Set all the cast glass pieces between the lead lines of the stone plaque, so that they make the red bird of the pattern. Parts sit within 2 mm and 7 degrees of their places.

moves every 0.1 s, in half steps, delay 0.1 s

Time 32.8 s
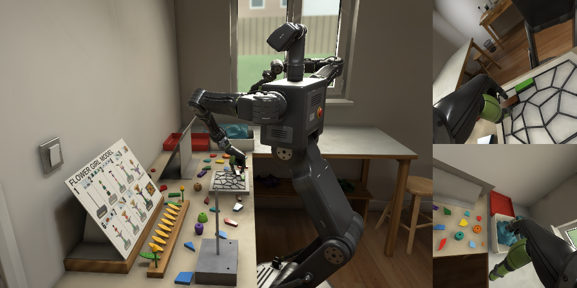C518 R554583683500600499418501557096t515488623i521606624m504606625r487607622l472604602e651534662 L524659615501600500400501493010t514471624i515437625m507456567r490458559l479460554e481559567

hold
Li500498500m500500502r500500502l500500502
Lr500501505l500501504
Lm500500502
Lm500500502r500501503
Lm500500502r500500502l500500502
Lm500500502r500500502
L502488499m499500502
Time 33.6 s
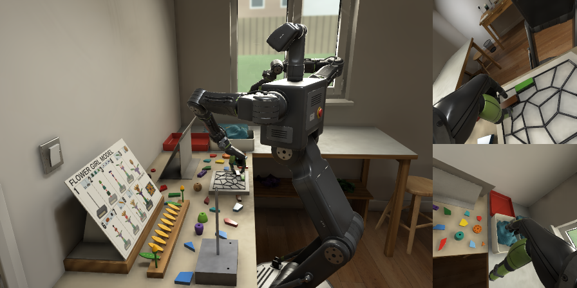C518 R554583683500600499418501557096t515488623i521606624m504606625r487607622l472604602e651534662 L524659615501600500400501493012t514472624i515435625m507457570r490460565l478461558e481559567

L501476497500498500500m499500502e494486490
L496458489500494500500m500500502l501500500e478480473
L487448477500488500500m500500502e465472455
L477444465502478499500e456468440
L471448454502470499500e454468427
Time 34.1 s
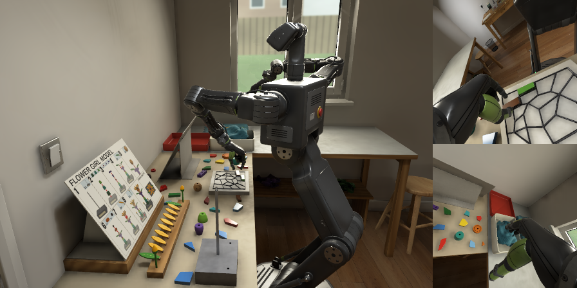C518 R554583683500600499418501557096t515488623i521606624m504606625r487607622l472604602e651534662 L522652614500600500401500488012t514472624i515435625m506457573r490460566l479461559e476555561

L471460454500472500500e462470430
L478474462500476500500e476482449
L490486478500486500500
hold
L501500497
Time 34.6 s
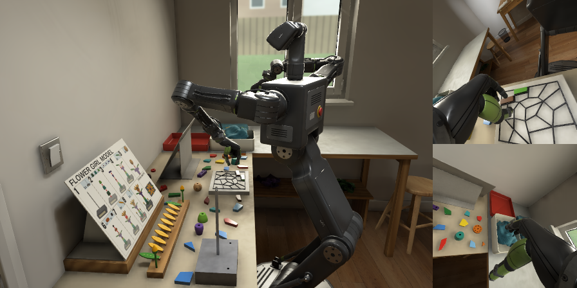C518 R554583683500600499418501557096t515488623i521606624m504606625r487607622l472604602e651533662 L516643604501600501406501467012t514472624i515435625m506457574r490460566l479461559e468548546

hold
hold
hold
L498498497
L498500497
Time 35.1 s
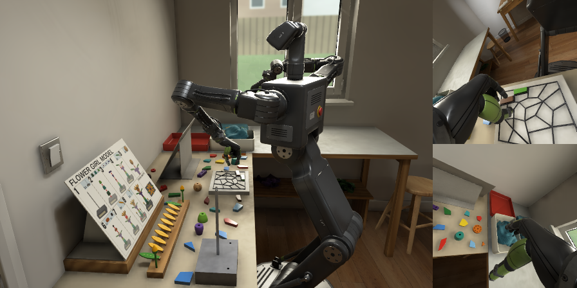C518 R554583683500600499418501557096t515488623i521606624m504606625r487607622l472604602e651533662 L516643604501600500406501467012t514472624i515435625m506457574r490460566l479461559e468548546

hold
hold
hold
L502496499
L509494504504498495500
L522488515511492487500
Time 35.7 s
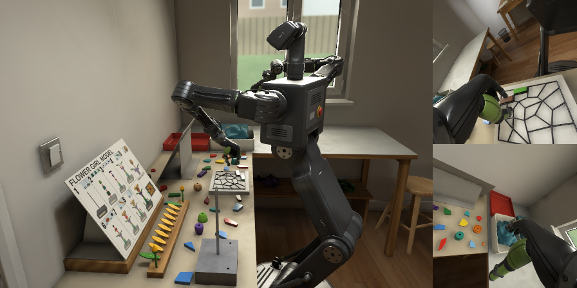C518 R554583683500600499418501557096t515488623i521606624m504606625r487607622l472604602e651533662 L516643604501600500406501467012t514472624i515435625m506457574r490460566l479461559e468548546

L535480526518486478500
L544470537524480473500e489540476
L544460549530474469500e488548470
L534448559533464465500e485566453
L513438559534456462500e487580441
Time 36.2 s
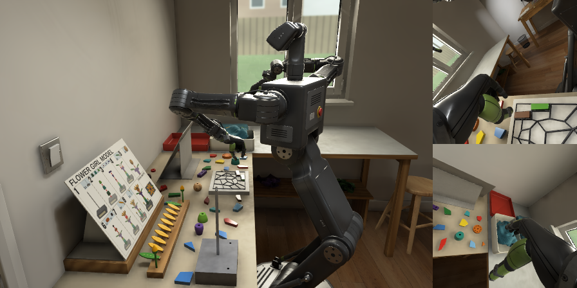C518 R554583683500600499418501557096t515488623i521606624m504606625r487607622l472604602e651534662 L525638612517597516412522457012t514472624i515435625m506457574r490460566l479461559e465556540

L484434557534446462500e491582432
L452438548528436465500
L418450533520430470500
L390466510513426474500e513582402
L370490482501424478500e522578398
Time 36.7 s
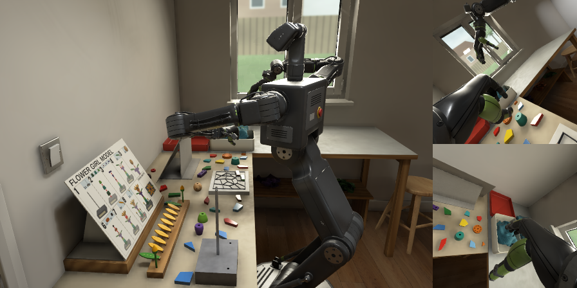C518 R554583683500600499418501557096t515488623i521606624m504606625r487607622l472604602e651534662 L518620630526579555458561433012t514472624i515435625m506457574r490460566l479461559e463576522

L359516452488424484500e530566395
L366538422477430488500e534552398
L377552398469438490500e539540399
L396560380463448491500e541528403
L418560369458456492500e540514413
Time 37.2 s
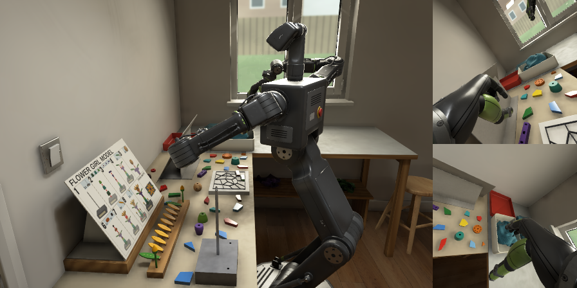C518 R554583683500600499418501557096t515488623i521606624m504606625r487607622l472604602e651534662 L482626615501585553517552417012t514472624i515435625m506457574r490460566l479461559e470591494

L440558366456464491500e536502422
L459548372458474492500e534494430
L476538382461482492500e529490442
L487528397464488493500e523486452
L496518417471492494500e517486465
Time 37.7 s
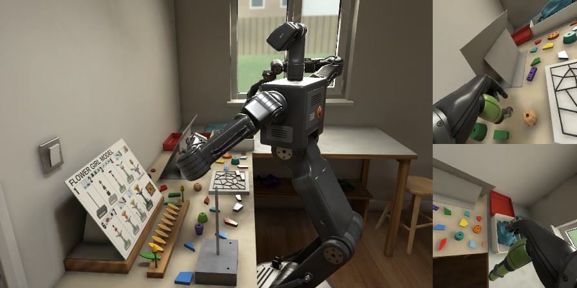C518 R554583683500600499418501557096t515488623i521606624m504606625r487607622l472604602e651534662 L467641580497598518546517413012t514472624i515435625m506457574r490460566l479461559e480592474

L498512436477494497500e513490474
L500508461485498497500e508496486
L501502481
hold
hold
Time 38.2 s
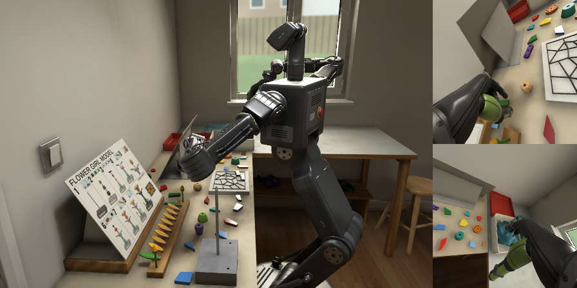C518 R554583683500600499418501557096t515488623i521606624m504606625r487607622l472604602e651534662 L467644565500600500549500413012t514472624i515435625m506457574r490460566l479461559e483589468

hold
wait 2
L501498502
hold
hold
L502498499t501501500i500499500
